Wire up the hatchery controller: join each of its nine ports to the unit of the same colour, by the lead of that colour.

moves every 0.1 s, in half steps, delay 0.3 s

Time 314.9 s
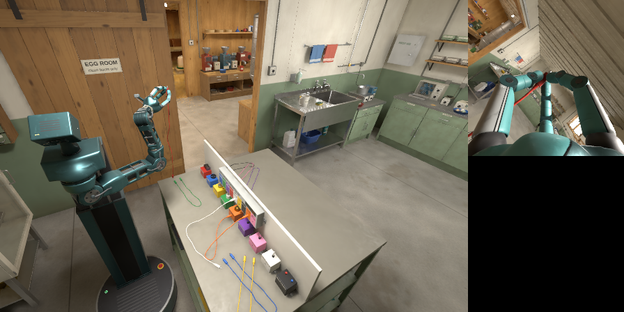C534 R411592541547458578564455437009t500485652i508505650m488507652e399674490

Rm502496499
Rm502496499
Rm502496498
Rm502496498
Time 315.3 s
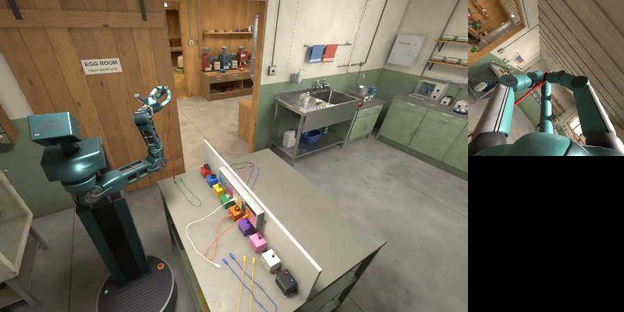C534 R411592541547458578564455437009t500485652i508505650m488507652e399674490

Rm502496498
Rm502496499
Rm502496499
Rm502496499
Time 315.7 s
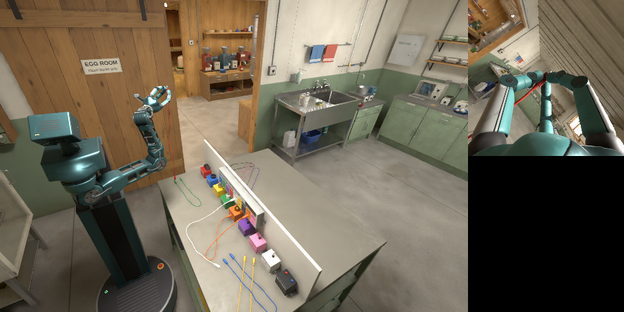C534 R411592541547458578564455437009t500485652i508505650m488507652e399674490

Rm502496498
Rm502496498
Rm502496498
Rm502496499
